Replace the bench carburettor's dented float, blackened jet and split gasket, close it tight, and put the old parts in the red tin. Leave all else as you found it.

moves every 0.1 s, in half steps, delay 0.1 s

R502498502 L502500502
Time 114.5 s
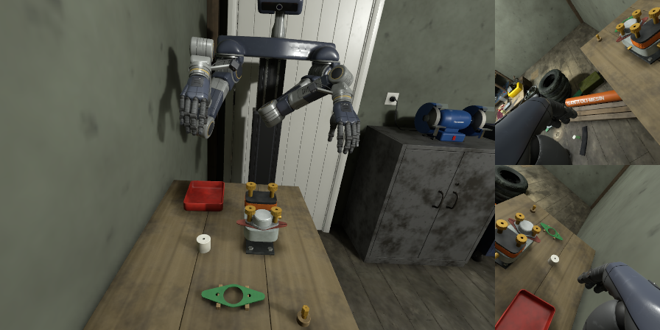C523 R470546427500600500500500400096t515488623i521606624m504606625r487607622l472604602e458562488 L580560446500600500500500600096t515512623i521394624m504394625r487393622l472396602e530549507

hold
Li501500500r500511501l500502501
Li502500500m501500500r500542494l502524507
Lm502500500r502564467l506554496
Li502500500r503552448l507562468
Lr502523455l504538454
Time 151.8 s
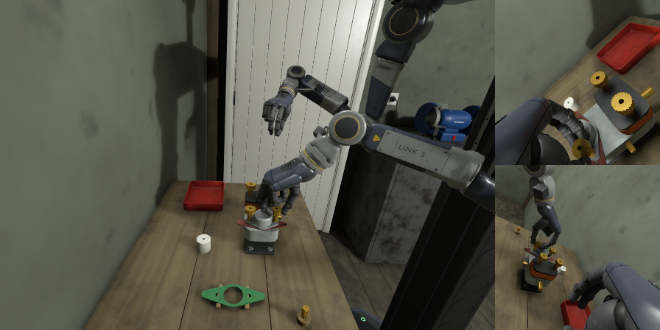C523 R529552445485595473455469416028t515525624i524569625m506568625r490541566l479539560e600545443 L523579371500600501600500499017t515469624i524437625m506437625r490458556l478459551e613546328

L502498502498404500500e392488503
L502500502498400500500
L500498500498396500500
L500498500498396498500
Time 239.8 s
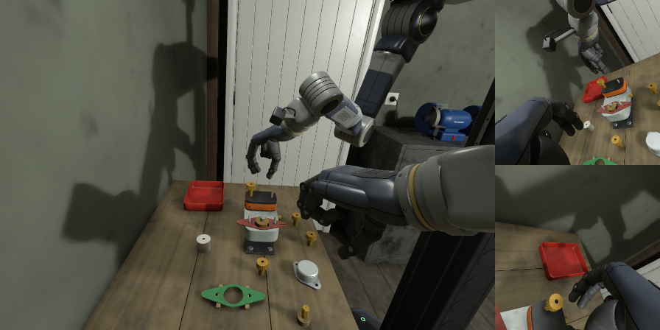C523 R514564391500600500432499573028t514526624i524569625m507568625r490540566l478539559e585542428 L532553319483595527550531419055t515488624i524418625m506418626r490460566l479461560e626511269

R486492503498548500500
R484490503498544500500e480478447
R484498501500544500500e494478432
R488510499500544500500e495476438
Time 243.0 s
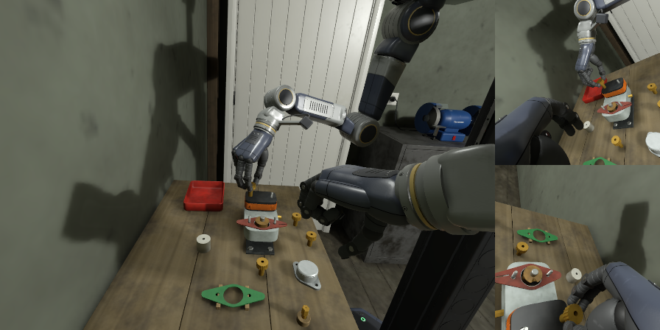C523 R508574391500600500443500418017t515531624i524563625m506563625r490541557l479541552e593544437 L532552319483595527550531419055t515488624i524418625m506418626r490460566l479461560e626511269

R500500502500394498500
R500498500500394498500m500491496r500502499l500501499
R500498500500394500500
R502500500500394500500
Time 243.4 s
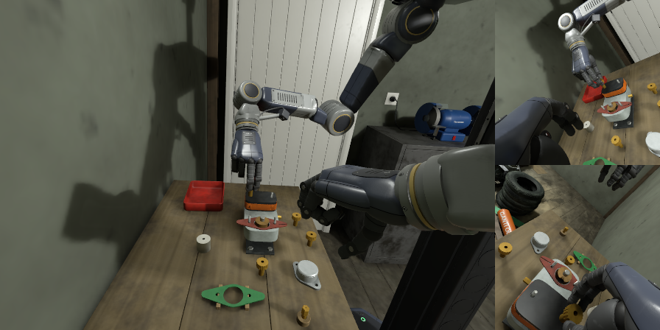C523 R508574392499600500518500402017t516531624i524563625m506563625r490543556l478542551e573537441 L532553319483595527550531419055t515488624i524418625m506418626r490460566l479461560e626511269

R502498500502394498500
R502498500502394498500
R502498500502396500500t499517494i499492498m500492497
R502498500502428500500t500507498i499497499m500497499
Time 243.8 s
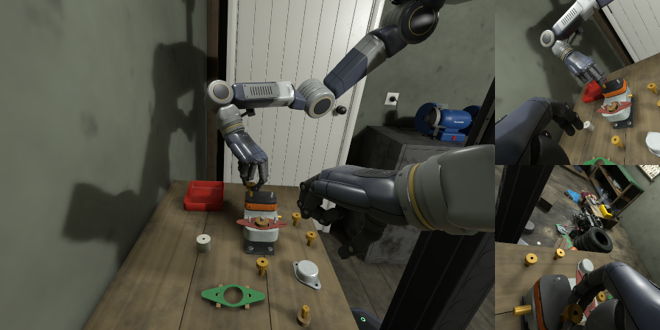C523 R508574391500600499582500443017t516531624i524563625m506563625r490543555l478542551e554523436 L532553319483595527550531419055t515488624i524418625m506418626r490460566l479461560e626511269

R502498500502468500500t500499500i499500500m500501500
Rt500498500i500501500m500501500
Rt499496500i500502500m500502500
Ri500502500m500503500
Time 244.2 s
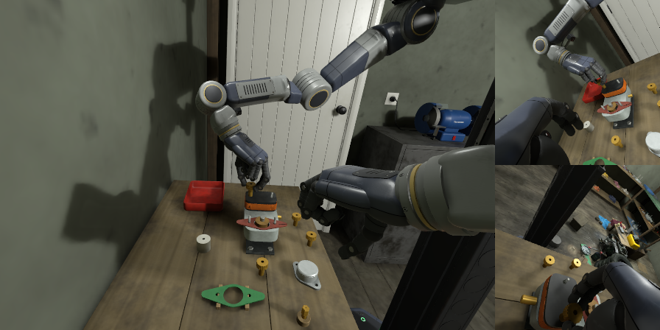C523 R507574391499600499593500464021t517529624i524566625m506565625r490543555l478542551e548516431 L532553319483595527550531419055t515488624i524418625m506418626r490460566l479461560e626511269

hold
hold
Rt500499500
R506498502
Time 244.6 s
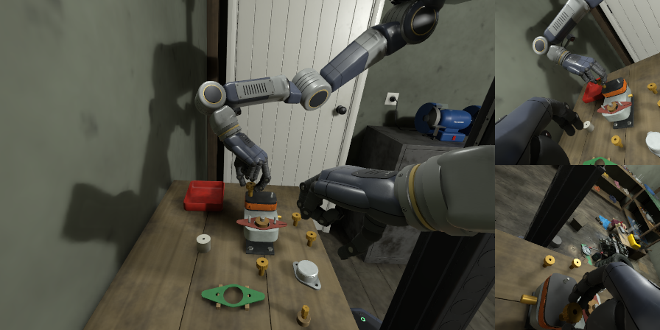C523 R507574391499600500593501464025t516527624i524567625m506568625r490543555l478542551e548516431 L532553319483595527550531419055t515488624i524418625m506418626r490460566l479461560e626511269

R508498501r500498504l500498503
Rt499499501i500501500m500501500l500499503
Rr500498507l501498506
Rt499499500
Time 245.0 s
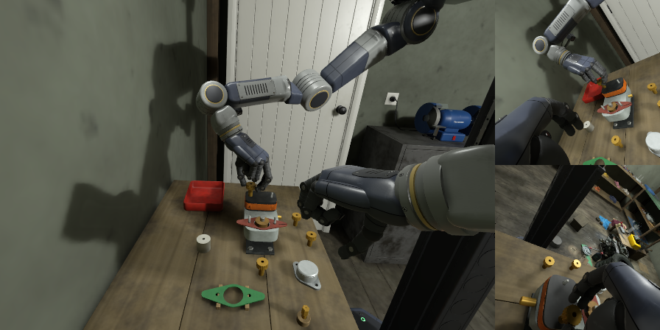C523 R508574391499600500593501464027t516526624i524568625m506568625r490541559l478541553e548517431 L532553319483595527550531419055t515488624i524418625m506418626r490460566l479461560e626511269

Rr500499504l500500503
R502498504500516500500r500499503l500500502
R502500504500556500500r500500502l500499502
R504500504498590500500r500500502l501499502
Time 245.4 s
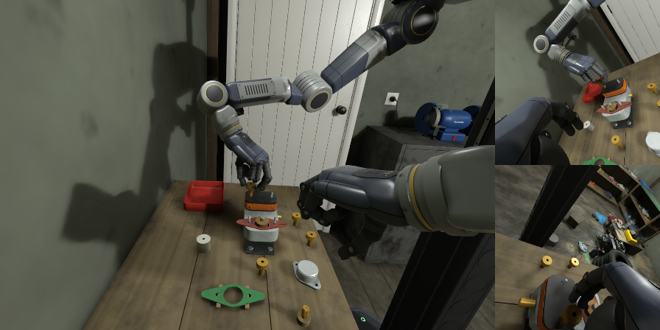C523 R508574391499600501589501455028t515525624i524568625m506569625r490540564l478540558e549518432 L532553319483595527550531419055t515488624i524418625m506418626r490460566l479461560e626511269

R504498504498602500500
R504498504500604500500
R504498502500604500500
R502498502498604500500
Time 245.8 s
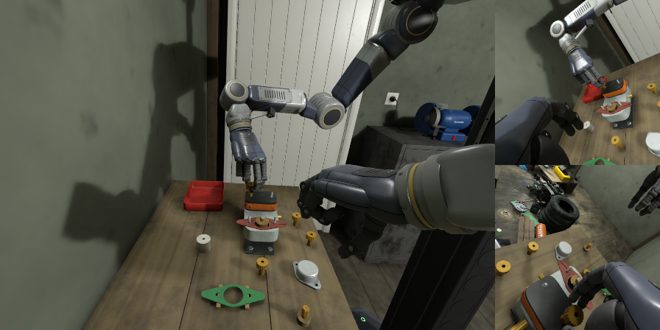C523 R508574391500600501533501405028t515525624i524568625m506569625r490540566l479539559e564532440 L532552319483595527550531419055t515488624i524418625m506418626r490460566l479461560e626511269

R502498500498604500500
R502498500500604500500
R504498500500604500500
R504498502500602500500
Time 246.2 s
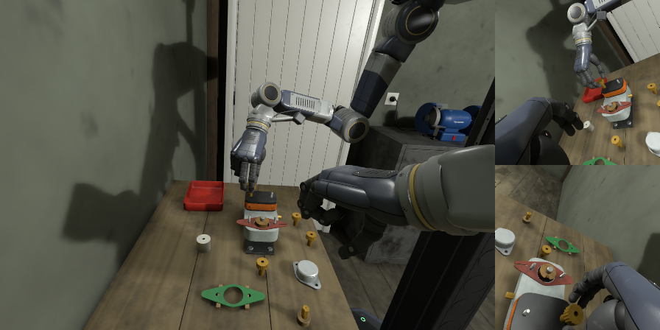C523 R508574391500600500456500410028t515525624i524568625m506569625r490540566l479539559e585542439 L532553319483595527550531419055t515488624i524418625m506418626r490460566l479461560e626511269

R502498500500600500500
R502500498500600502500
R502500498500598502500e522502476
R502500500500598500500e501500466
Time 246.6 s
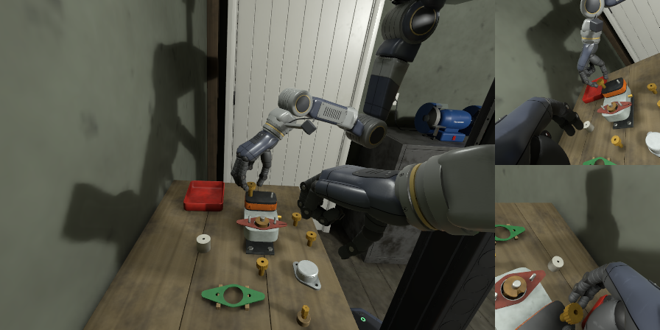C523 R509574391500600500406500466028t515525624i524568625m506569625r490540566l479539559e598545436 L532553319483595527550531419055t515488624i524418625m506418626r490460566l479461560e626511269

R502500498500602500500
R502500498500604500500
R502498498500604500500
R500498500500606498500
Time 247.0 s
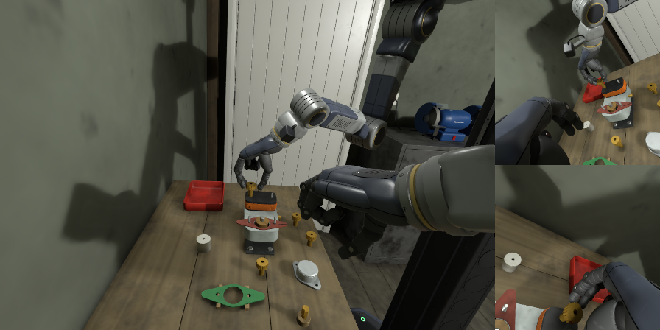C523 R509574391500600499409500540028t515525624i524568625m506569625r490540566l479539559e595544429 L532553319483595527550531419055t515488624i524418625m506418626r490460566l479461560e626511269

R500498500500606498500
R502498500502600498500t500504500i500495500m500495500
R504498500502582498500
R504498500500560500500i500495500m500495500
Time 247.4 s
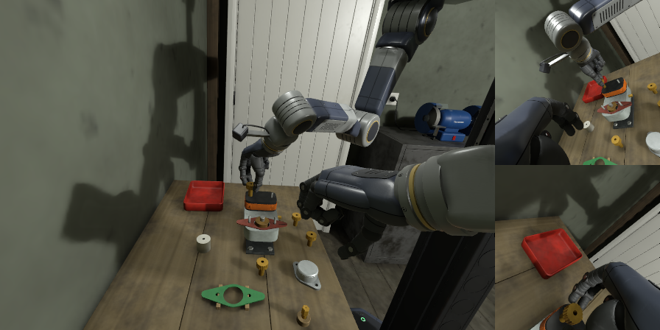C523 R508574391500600500462500592024t515527624i524566625m506567625r490540566l479539559e581538416 L532553319483595527550531419055t515488624i524418625m506418626r490460566l479461560e626511269

R504498502500532500500t500503501i500501500m500499500
R504498502500508500500t500503501i500501500
R502500502500478500500t500504500
R502500502500450500500t500503499i499495499m500497499
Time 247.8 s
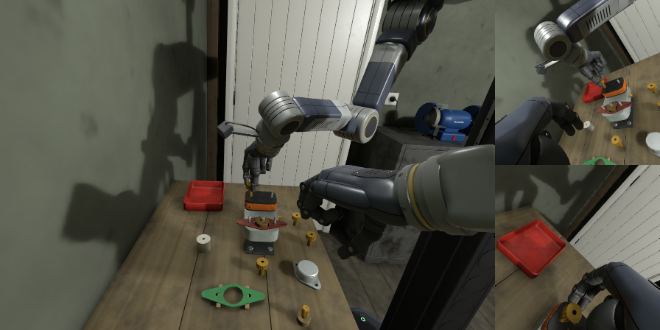C523 R508574391500600500479500598021t515530625i524567626m506565626r490540566l479539559e576534410 L532553319483595527550531419055t515488624i524418625m506418626r490460566l479461560e626511269

R502498504500422500500t501509497i499491498m500493498r500500498l500500498
R502498504500404500500t501515495i498488497m500490497r500500497
R502500502500398500500t501515495l501500497
R502498500500396500500t500514496r500500497
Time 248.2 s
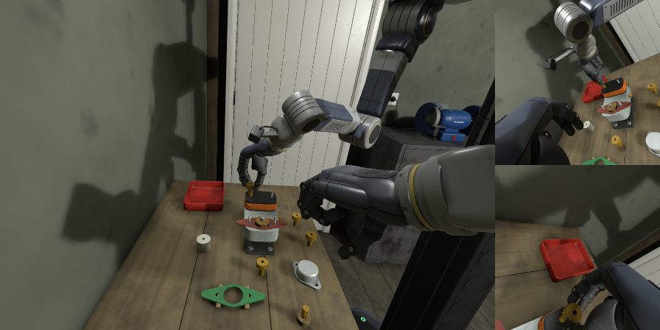C523 R508574391500600500427500568017t516531624i524564625m506563625r490540564l479539557e585541421 L532553319483595527550531419055t515488624i524418625m506418626r490460566l479461560e626511269

R504498500500394500500t500512497i499492498m500494498r500500497l501501498
R504498500500396500500t500514496i499491498m499493497l500500498
R504498500500398500500t500515495i499490497m499492497r500500497l500500498
R504500500500400500500t500516495m500491496l500500498e512502523
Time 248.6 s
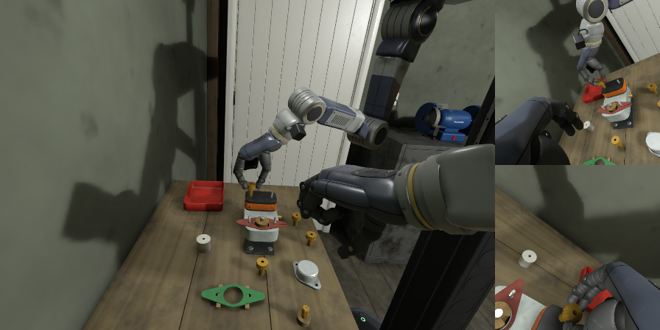C523 R508574391501600501400501496017t515531624i524564626m506563626r490540561l479540555e598545432 L532553319484595527550531419055t515488624i524418625m506418626r490460566l479461560e626511269

R504500500498400500500r500501497l500501498e486498523
R504500502498400500500l500501498
R504500502500398500500
R504500500500394500500r500501498l500501499
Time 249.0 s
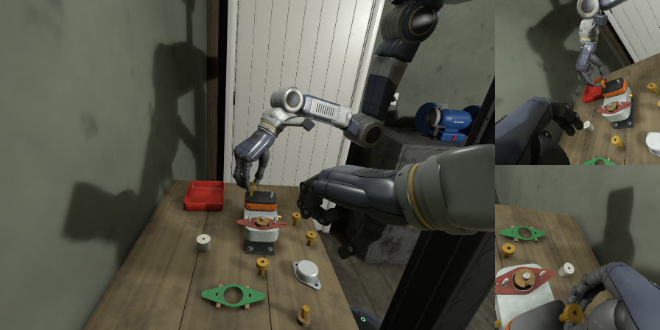C523 R508574392500600500429500429017t514531624i524563625m506563625r490541558l479540552e596545436 L532553319483595527550531419055t515488624i524418625m506418626r490460566l479461560e626511269

R504500500500394498500
R504498500500394498500t502515495i498492498m499492497r499501499l500501499
R504498500500394500500t503517495r499502499
R504498500500396500500t503517494
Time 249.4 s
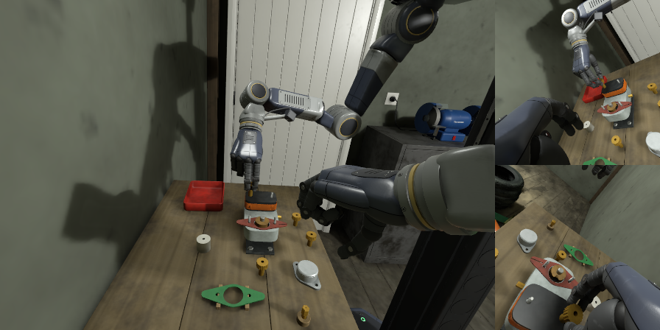C523 R508574391500600501501501400017t514530624i524563625m506563625r490542556l478542551e578540438 L532553319483595527550531419055t515488624i524418625m506418626r490460566l479461560e626511269

R504498500500396500500
R504500500500396500500t502516495i499493498m501494498
R504500500500396500500t502518494i499492497m501493497
R504498502500400500500t501514496i499494498m500495498
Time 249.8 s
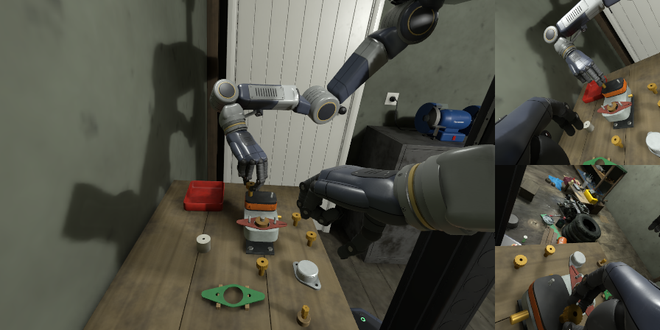C523 R508574391499600500572501430017t515530624i523563625m506562625r490543556l478542551e558527436 L532553319483595527550531419055t515488624i524418625m506418626r490460566l479461560e626511269

R504498502500434500500t500506498i500498499m499498499
R504498502500472500500t500499500i500501500m499501500
Rt499498500i500502500m500502500
Rt499498500i500503500m500504500
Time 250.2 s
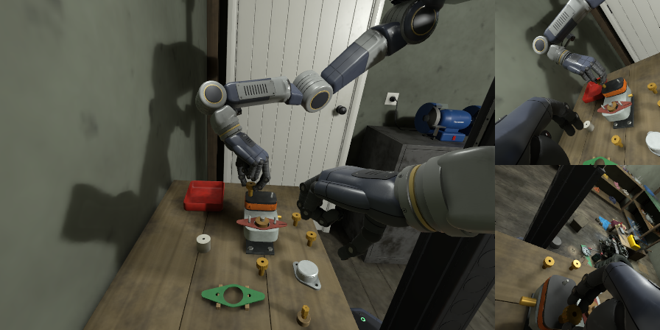C523 R508574391500600500593500465020t516528624i524564625m505562625r490543556l478542551e549517430 L532553319483595527550531419055t515488624i524418625m506418626r490460566l479461560e626511269

Rt499497500i500505500m500505500
hold
hold
Rm500501500r500498504l500499503
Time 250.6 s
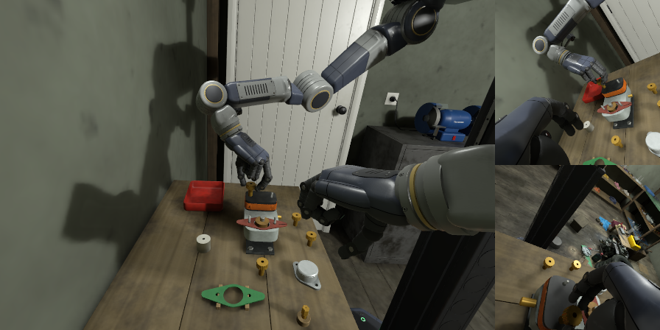C523 R508574391500600500593500464028t515525624i524568625m505567625r490543556l478542551e549517430 L532553319483595527550531419055t515488624i524418625m506418626r490460566l479461560e626511269

R500500502m501501500r500499504
Rr500498507l501498506
Rl500499503
Rr500500504l500500503
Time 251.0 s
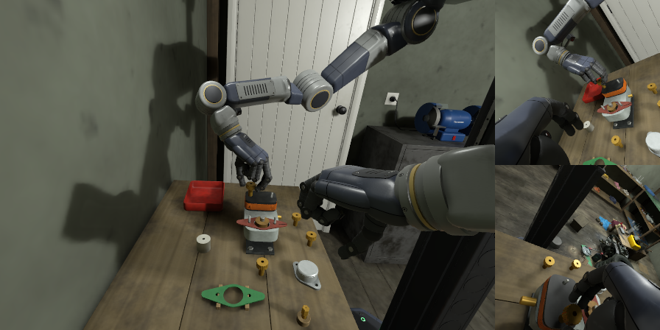C523 R508574391500600500593500464029t515524625i524569625m506568625r490541561l478540556e549517430 L532553319483595527550531419055t515488624i524418625m506418626r490460566l479461560e626511269

Rr500500502l500500502
Rr500500502
R502498504500520500500
R502500504500560500500r500500502l501500501
R502500504500592500500
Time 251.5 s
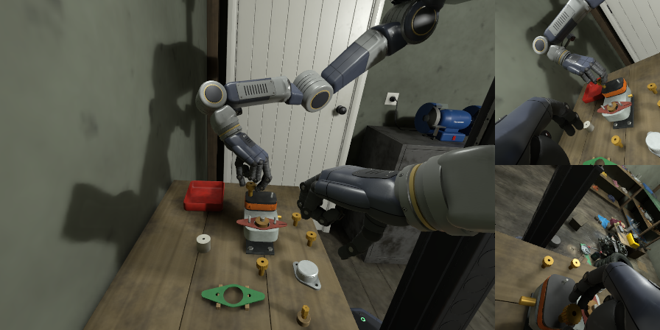C523 R508574391500600500591500459029t515524625i524569625m506569625r490541565l478540558e549518431 L532553319483595527550531419055t515488624i524418625m506418626r490460566l479461560e626511269

R504498504498604500500
R504498504498604500500l500499501
R504500502500604500500
R502498500500604500500
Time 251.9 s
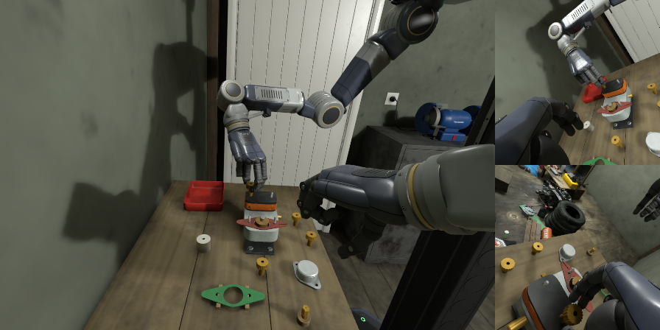C523 R508574391500600500540500408029t515524625i524569625m506569625r490541566l479539559e565532438 L532553319483595527550531419055t515488624i524418625m506418626r490460566l479461560e626511269

R502498500500604500500
R504498502500604500500
R504498502500604500500
R502498500500602502500
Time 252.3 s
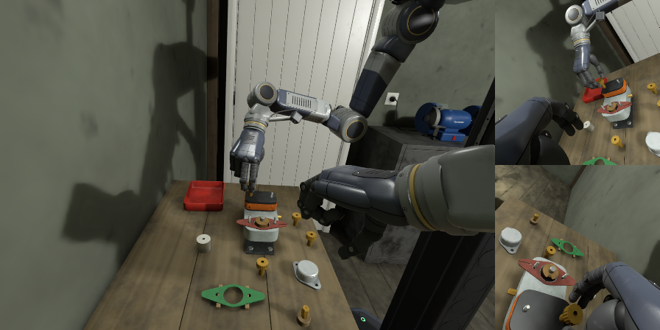C523 R508574391500600501463501407029t515524625i524569625m506569625r490541566l478539560e586542437 L532553319483595527550531419055t515488624i524418625m506418626r490460566l479461560e626511269

R502498500500600502500
R504498498498600500500
R502500498498600500500e520502476
R500500500500600500500
